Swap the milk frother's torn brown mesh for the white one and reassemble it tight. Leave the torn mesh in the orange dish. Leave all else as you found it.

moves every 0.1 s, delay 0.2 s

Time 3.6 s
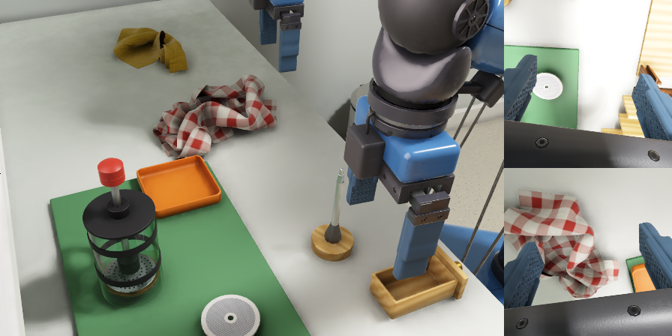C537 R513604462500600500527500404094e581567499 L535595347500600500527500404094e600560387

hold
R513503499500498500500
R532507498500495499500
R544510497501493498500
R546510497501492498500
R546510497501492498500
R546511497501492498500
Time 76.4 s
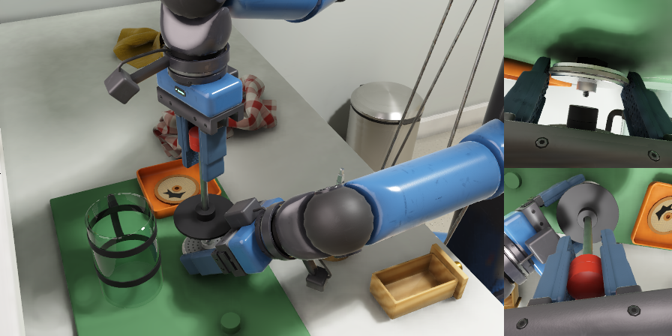C537 R488604384500600500431500572027e532563448 L487638384433561542447500415071e596597399

R500504500
R500505500
R500505500500504500500
R499503500500523500500
R500503500500544500500
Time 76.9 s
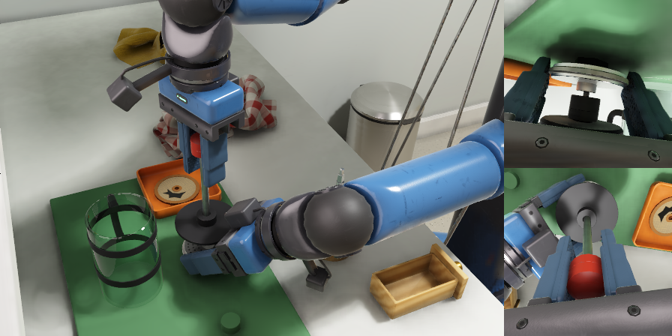C537 R488606384500600500432500573027e532564449 L487638384433561542447500415071e596597399

R500503500500553500500 L500503500
R499503500500555500500
R499503500500555500500
R499503500500555500500
R499503500500555500500
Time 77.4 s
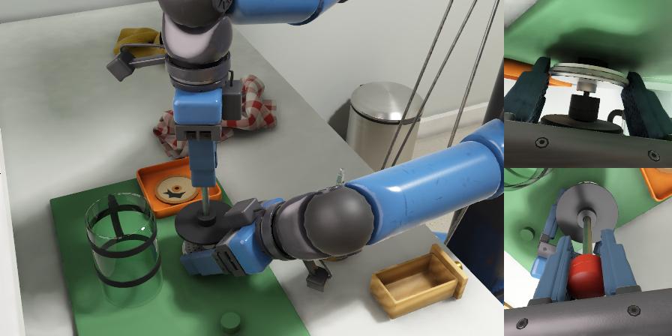C537 R488606384500600500510500599027e532564449 L487638384433561542447500415071e596597399

R499503501500556500500
R499503501500556500500
R500503501500555500500
R500503500501555500500
R499503500501555500500
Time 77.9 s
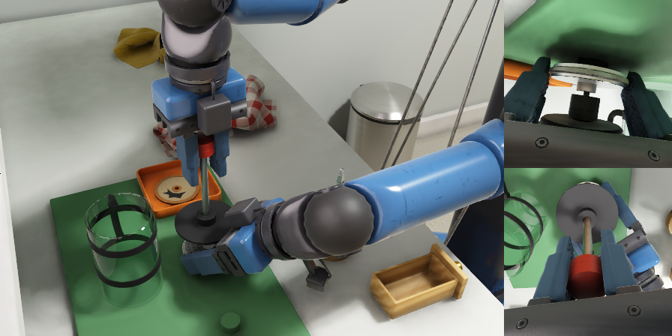C537 R488606384500600499591500541027e532564449 L487638384433561542447500415071e596597399

R499503501500555500500
R499503501500555500500
R500503501501555500500
R500503501501556500500
R500503501501556500500
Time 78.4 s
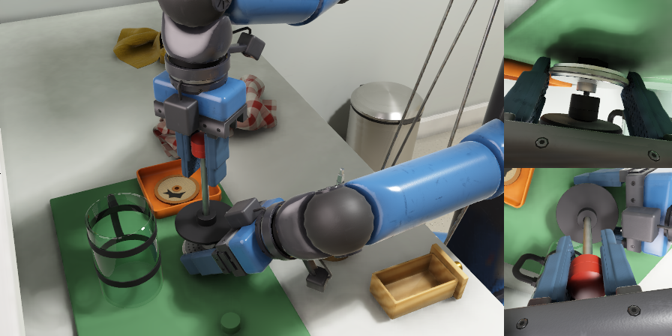C537 R488606384500600499581500442027e532564449 L487638384433561542447500415071e596597399

R500503501501555500500
R500503501501555500500
R500503501501555499500
R500503501500555499500
R500503501501555500500
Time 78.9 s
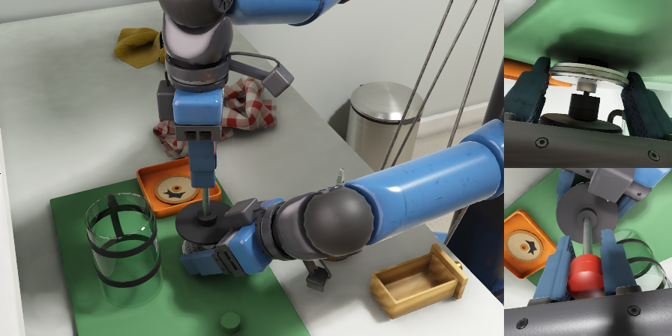C537 R488606384500600499490499400027e532564449 L487638384433561542447500415071e596597399

R500503501501555499500
R500503501501555499500
R500503501501556499500
R501503501500556499500
R501503501500555500500
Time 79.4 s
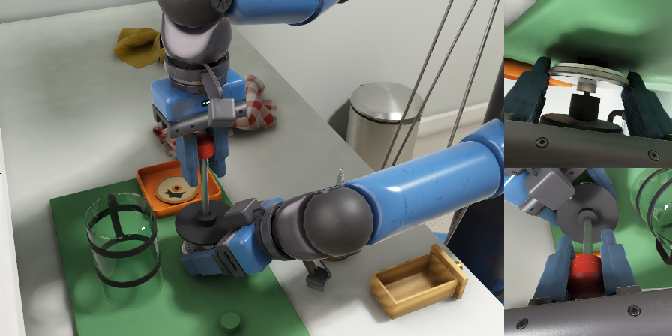C537 R488606384500600499409499458027e532564449 L487638384433561543447500415071e595597399

R500503501501551499500
R500503500501532499500
hold
R500503500500502500500
hold
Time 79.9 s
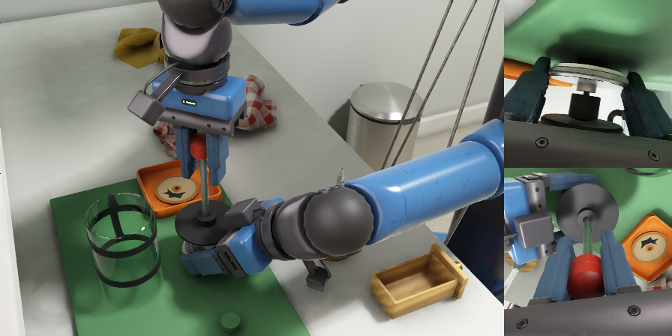C537 R488606384500600500407500537027e532564449 L487638384433561542447500415071e595597399

hold
R500502500500500499510
R500502500500500499509
R500501500
R500500500500496500500
R500499500500477500500
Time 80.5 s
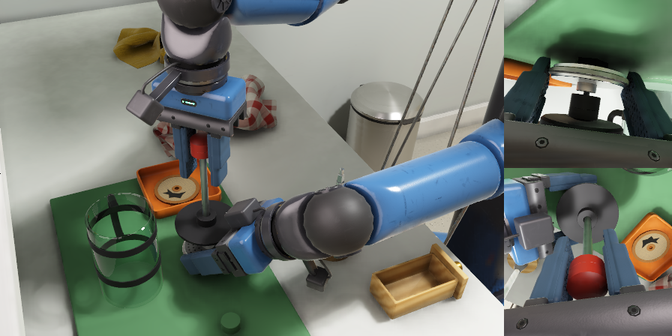C537 R488607384500600500407500537037e532564449 L487638384433561543447500415071e595597399

R500500500500457500500
R500500500500448500500
R500500500500446500500
R500500500500445500500
R499500500500445500500
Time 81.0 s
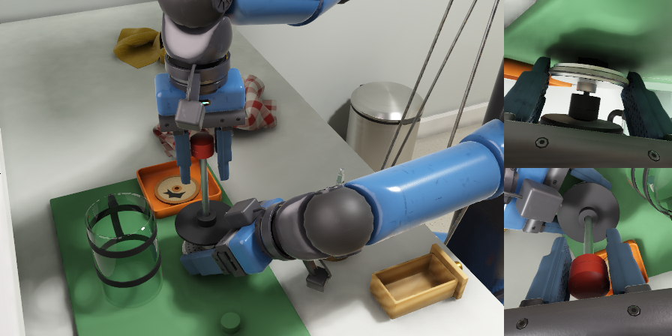C537 R488606384500600500404500473036e532564449 L487638384433561542447500415071e596597399

R499500500500446500500
R500500500500446500500
R500500500500445500500
R500500500500445500500
R500500499500445500500
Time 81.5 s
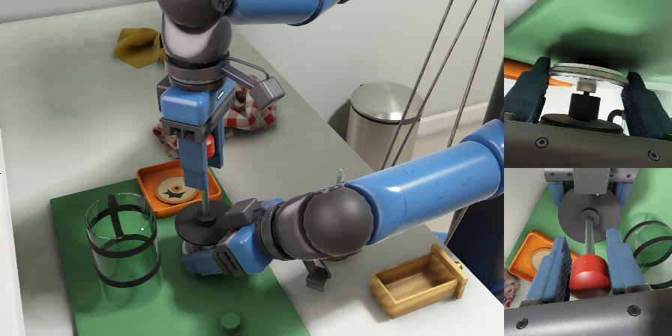C537 R488606384500600500465500406036e532564449 L487638384433561542447500415071e596597399

R500500499500446500500
R499500500500446500500
R499500500500446501500
R500500500500445501500
R500500500500445500500
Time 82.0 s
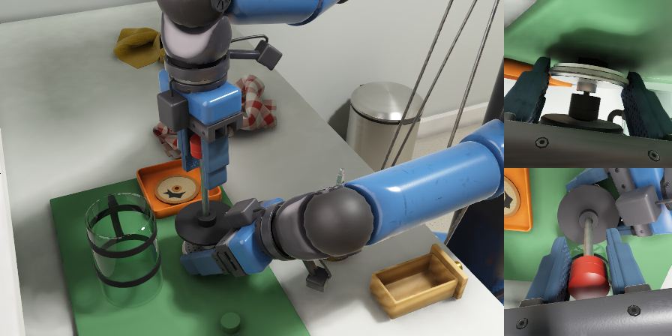C537 R488606384500600500564500423036e532564449 L487638384433561542447500415071e595597399

R500500500500446500500
R499500500500446500500
R500500500501445500500
R500500500500446500500
R500500500500446500500
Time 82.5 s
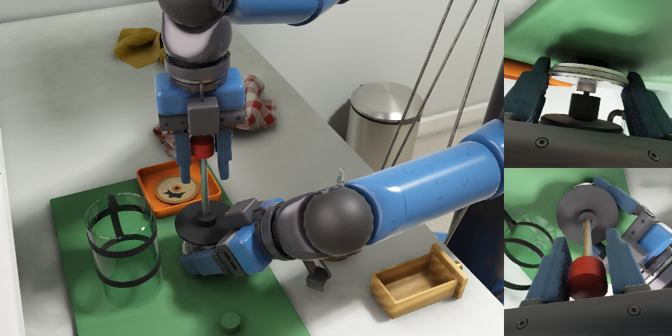C537 R488606384500600500596500527036e532564449 L487638384433561542447500415071e595597399

R499500500500445501500
R500500499500445500500
R500500500500446500500
R499500500500446500500
R499501500500445500500
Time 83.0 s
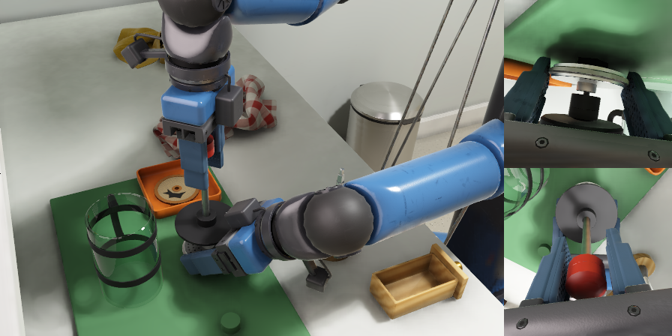C537 R488606384500600500525500597036e532564449 L487638384433561542447500415071e595597399

R500500500500445500500
R500500500500450500483
R500501499500469500500
R500501499500489500500
hold
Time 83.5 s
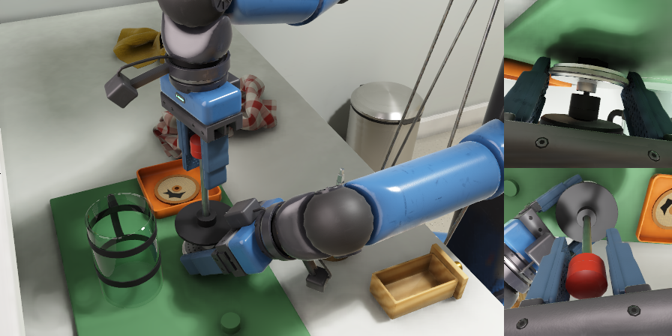C537 R488606384500600500434500575036e532564449 L487638384433561542447500415071e595597399

R499500500500504500500
R499501500500524500500
R499501500500544500500
R500501500500553500500
R499501501500554500500
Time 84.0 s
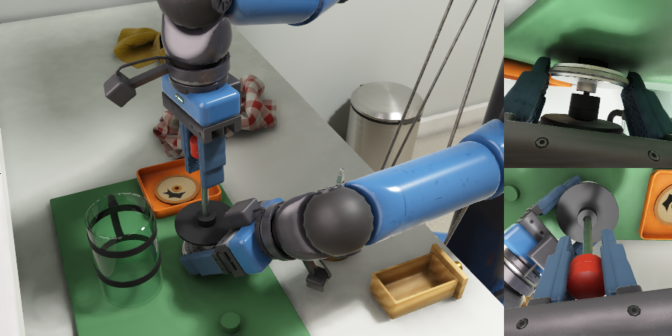C537 R488606384500600500451500587027e532564449 L487638384433561542447500415071e595597399

R499501501500554500500
R499501500501555500500
R500501500501555500500
R500501501501555500500
R500501501501555500500
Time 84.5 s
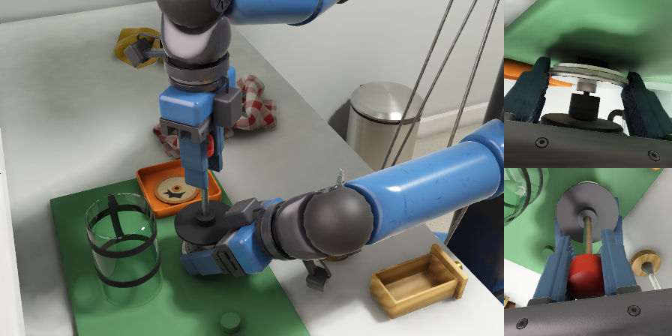C537 R488606384500600499550501587027e532564449 L487638384433561542447500415071e596597399

R500501501501555500500
R500501501501554499500
R500501501501554499500
R500501500501554499500
R500501500500555500500
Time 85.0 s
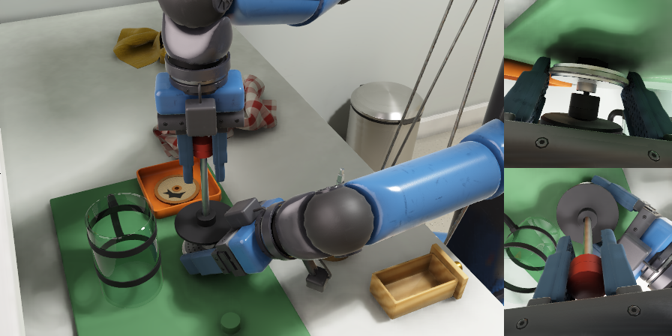C537 R488606384500600499600500500027e532564449 L487638384433561542447500415071e596597399

R500501500500555500500
R500501501500554500500
R500501500500554500500
R500501500500555499500
R500501500500555499500
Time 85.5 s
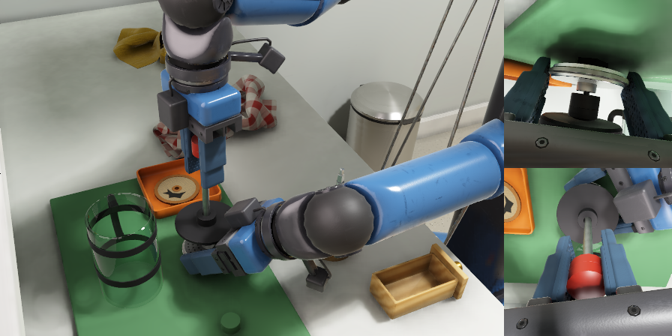C537 R488606384500600499550500414027e532564449 L487638384433561542447499415071e596597399

R500501501500555500500
R500501501501555500500
R500501500501554499500
R500501500501554499500
R500501501501555500500
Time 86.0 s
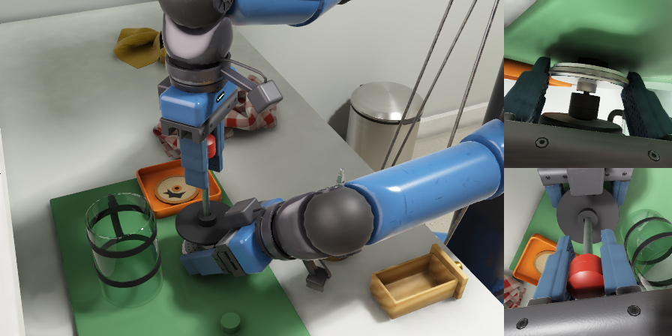C537 R488606384500600499450499413027e532564449 L487638384433561542447500415071e596597399

R500501501500555500500
R500501501500554499510
R500501500501554499509
R500501500501551499500
R500500500501532500500
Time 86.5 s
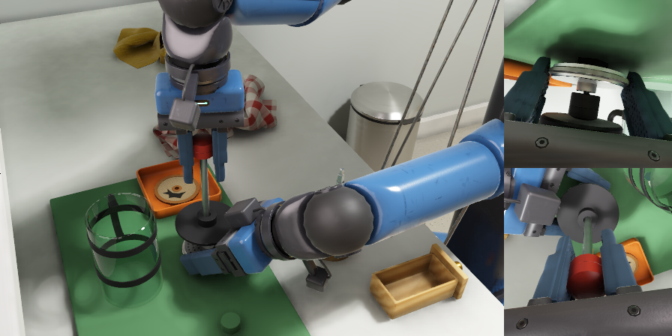C537 R488607384500600499400500500027e532564449 L487638384433561542447500415071e595597399

hold
R500499499500501500500
hold
hold
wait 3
R499501500
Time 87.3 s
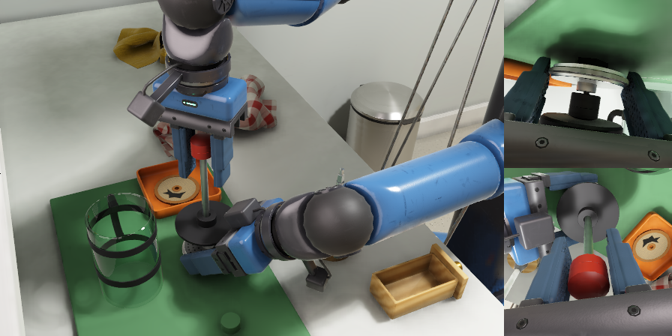C537 R488607384500600500407500537036e532564449 L487638384433561542447500415071e595597399

hold
R499500499
hold
R500500500
R500500500500496500500
R500500500500477500500
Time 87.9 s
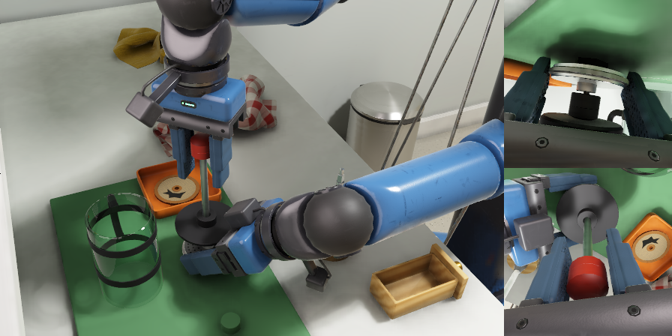C537 R488607384500600500407500537036e532564449 L487638384433561542447500415071e595597399

R500500500500457500500
R500500500500447500500
R499500500500446500500
R499500500500446500500
R500500500500445500500
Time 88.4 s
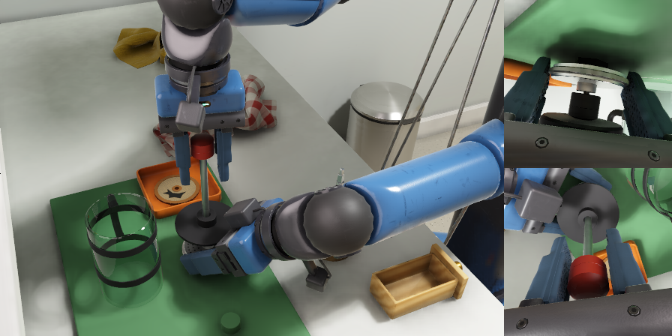C537 R488607384500600500404500473036e532564449 L487638384433561542447500415071e595597399

R500500500500445500500
R500500500500445500500
R500500500500446500500
R500500500500446500500
R500500500500445500500
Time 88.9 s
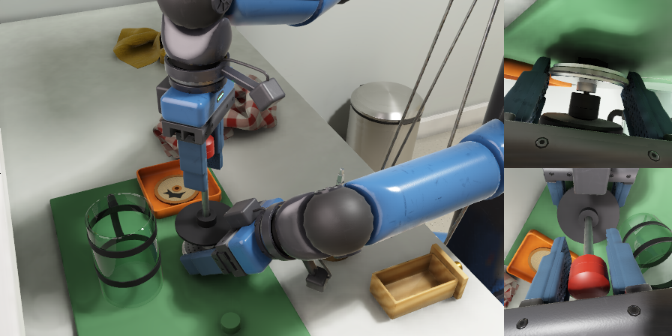C537 R488607384500600500476499403036e532564449 L487638384433561542447500415071e595597399

R499500500501445500500
R499500499501446500500
R500500499500446500500
R500500500500445500500
R500500500500445500500
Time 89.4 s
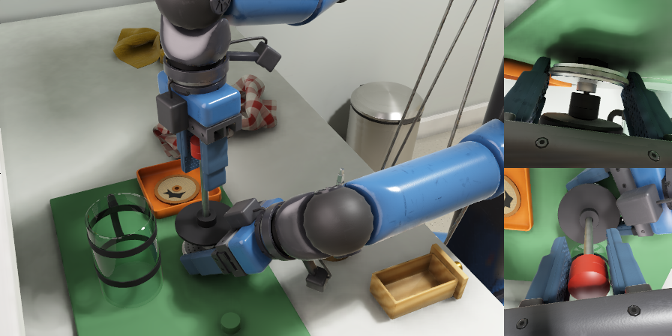C537 R488607384500600500572500430036e532563449 L487638384433561542447500415071e595597399

R500500500500446500500
R500500500500446500500
R500500500500446500500
R500500500500445500500
R499500500500445500500
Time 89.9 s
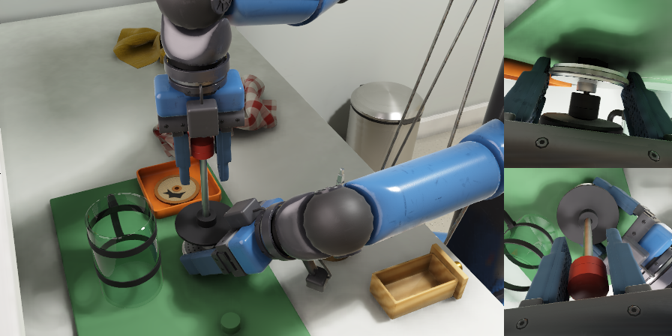C537 R488607384500600500596500527036e532564449 L487638384433561542447500415071e595597399

R499500500500446500500
R500500500500446500500
R500500500500445500500
R500500499500445500500
R500499499500446500500
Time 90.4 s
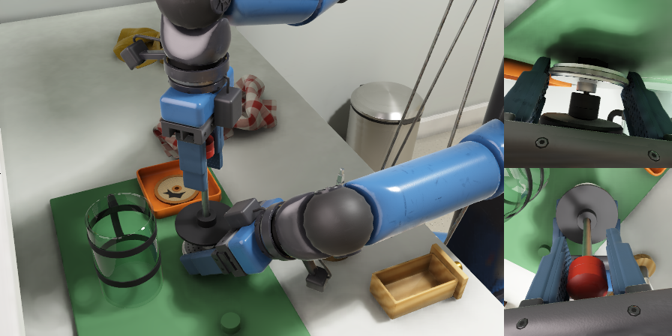C537 R488607384500600500525500597036e532564449 L487638384433561542447500415071e595597399

R500499500500446500500
R499500500499449500482
R499501500500468500500
R500502500
R500501500500499500500
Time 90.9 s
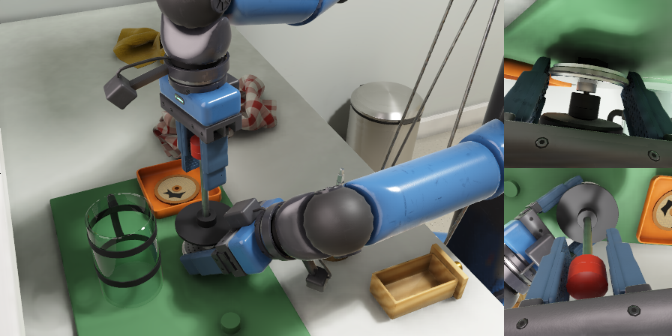C537 R488606384500600500434500575036e532564449 L487638384433561542447500415071e595597399

R500500500500504500500
R500500500500523500500
R500500500500544500500
R500500500500553500500
R499500500500554500500
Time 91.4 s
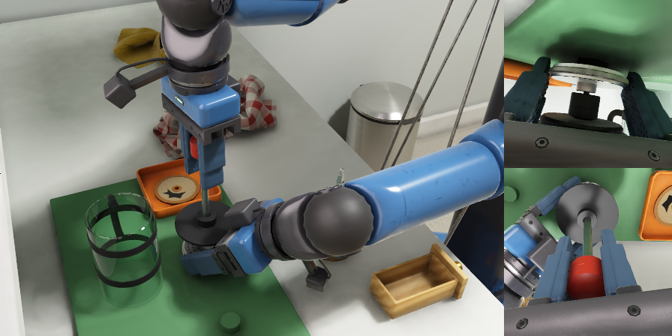C537 R488607384500600500451500587027e532564449 L487638384433561542447500415071e596597399

R499500500500555500500
R499500500500555500500
R500500500500555500500
R500500500500554500500
R499500500501554500500
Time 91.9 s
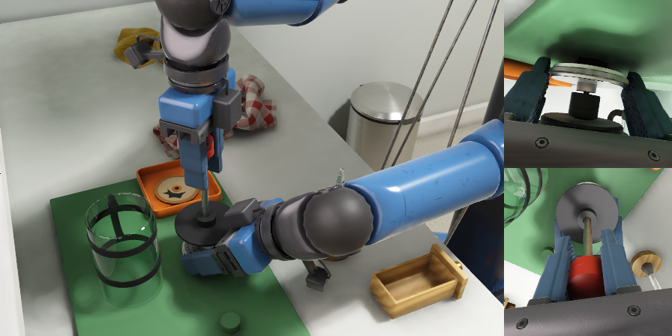C537 R488607384501600500550500586027e532564449 L487638384433561542447500415071e595597399

R499500500501555500500
R500500500501555500500
R500500501501554500500
R500500501501554500500
R500500501500555500500
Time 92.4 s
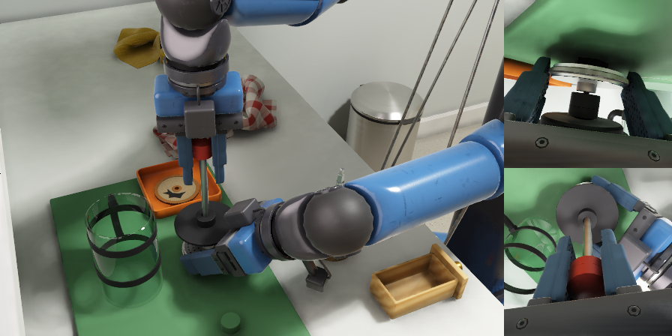C537 R488607384500600500600500500027e532564449 L487638384433561543447500415071e595597399

R500500500500555500500
R500500500501554500500
R499500500501555500500
R499500500500555500500
R500500501500554500500
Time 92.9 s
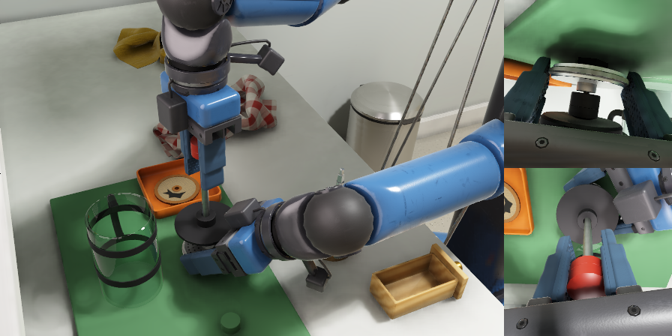C537 R488607384500600500550500413027e532564449 L487638384433561542447500415071e596597399

R500500501501554500500
R500500500501555500500
R500500500501555500500
R500500501500555500500
R500500501500554499500
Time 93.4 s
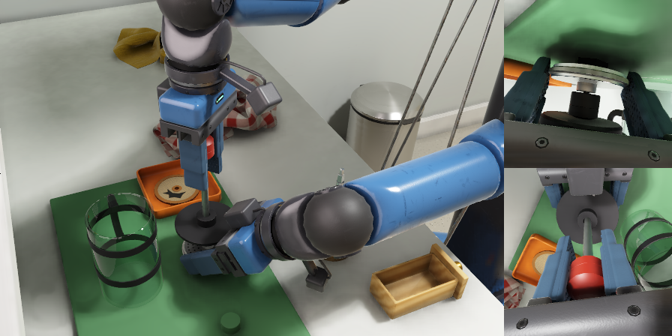C537 R488607384500600500450499413027e532564449 L487638384433561543447500415071e595597399

R500500500500554499500
R500500500501555499510
R500500500501555499509
R500500500500551500500
R500500500500531500500
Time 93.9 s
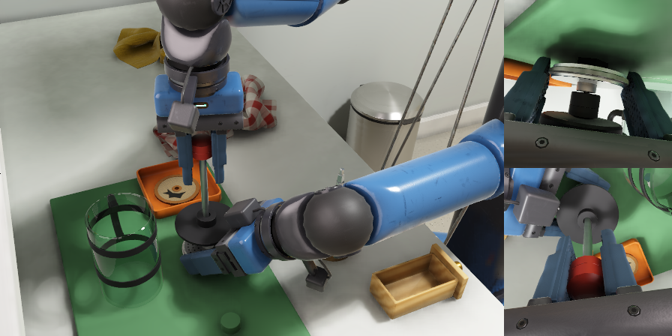C537 R488607384500600500400500500027e532564449 L487638384433561543447500415071e595597399

hold
R500500500500502499500
hold
hold
hold
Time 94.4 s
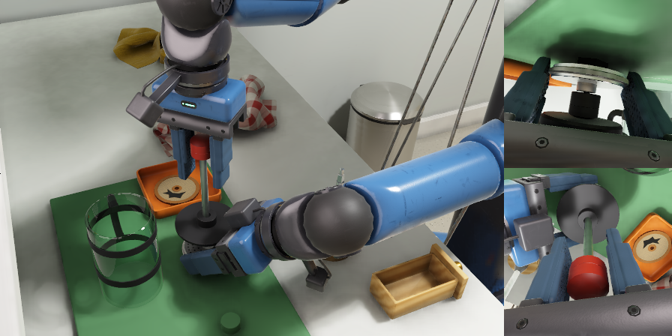C537 R488607384500600500407500538036e532564449 L487638384433561542447500415071e595597399

R500500500500476500500
R500500500500453501500
R499500500500446501500
R499500500500446500500
R500500500501445500500
R500500500501445500500
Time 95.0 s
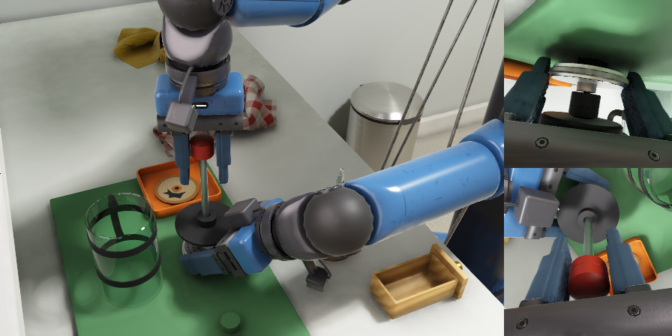C537 R488607384500600500401500483036e532564449 L487638384433561542447500415071e595597399

R500500499500446500500
R500500500500446500500
R500500500500445500500
R500500500500446500500
R499499500500446500500
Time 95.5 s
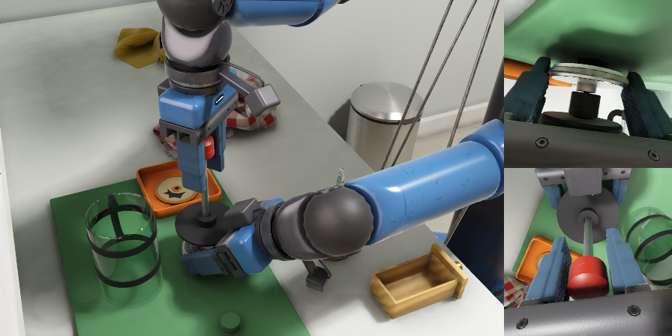C537 R488607384500600500466500406036e532564449 L487638384433561542447500415071e595597399

R499500500500445500500
R500500500500445500500
R500500500500446500500
R500500499500446500500
R500500499501445500500
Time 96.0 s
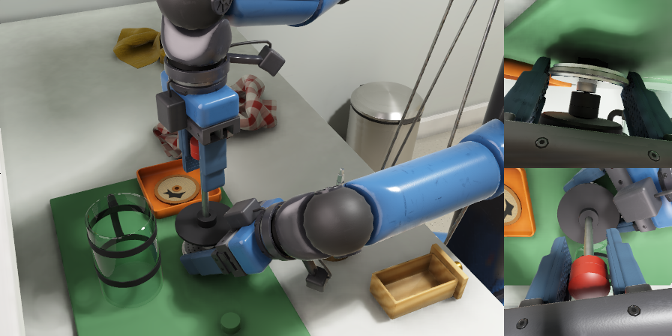C537 R488607384500600500564500423036e532564449 L487638384433561542447500415071e595597399

R500500500501445500500
R500500500500446500500
R499500500500446500500
R499500500500445500500
R500500500500445500500
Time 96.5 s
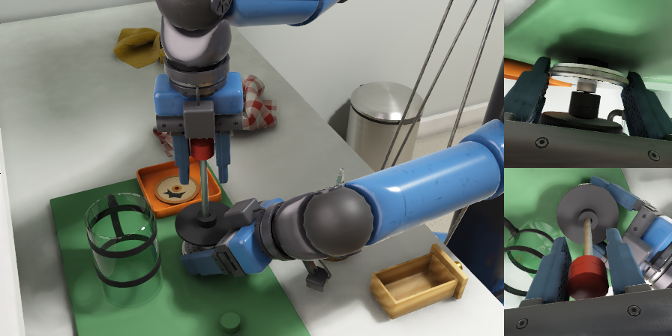C537 R488607384500600500599500517036e532564449 L487638384433561542447500415071e595597399

R500500500500446500500
R500500500500446500500
R500499500500445500500
R500500500500445500500
R500500500500446500500
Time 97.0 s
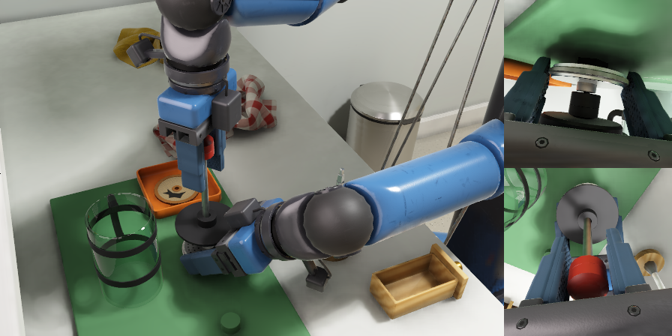C537 R488607384500600500535500594036e532563449 L487638384433561542447500415071e595597399

R500500500500446500500
R499500499499449500482
R499501499500468500500
R500501500500489500500
hold
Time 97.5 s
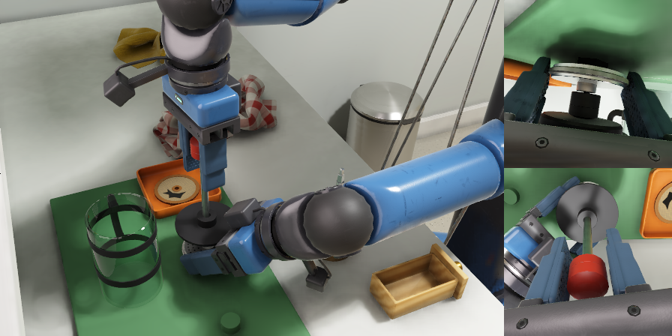C537 R488607384500600500438500579036e532564449 L487638384433561542447500415071e595597399

R500501500500504500500
R500501500500524500500
R500501500500544500500
R499501500500553500500
R499501500500554500500
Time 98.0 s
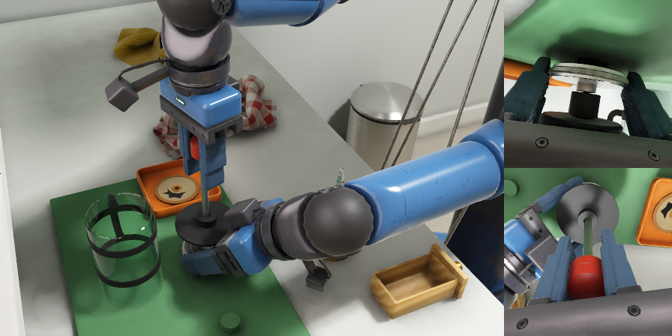C537 R488607384500600500443500582027e532564449 L487638384433561542447500415071e595597399

R500501500500554500500
R500501500500555500500
R500501500500555500500
R499501500500554500500
R499501500500554499500
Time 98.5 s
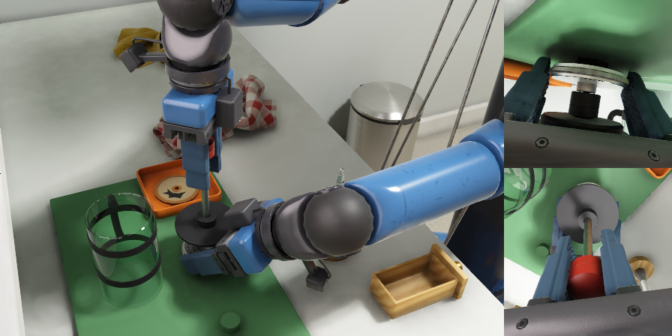C537 R488607384500600500541501591027e532564449 L487638384433561542447500415071e595597399

R500501500500555499500
R500501500501555500500
R500501500501555500500
R500501501500555500500
R500501501500554500500
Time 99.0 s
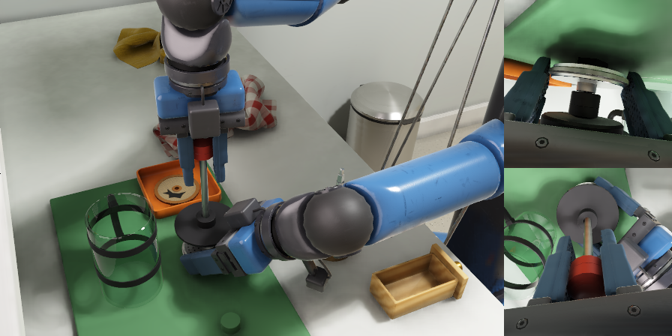C537 R488607384500600500599500510027e532564449 L487638384433561542447500415071e595597399

R500501500500554499500
R499501500500555499500
R500501500500555499500
R500501500500554499500
R500501500501554500500
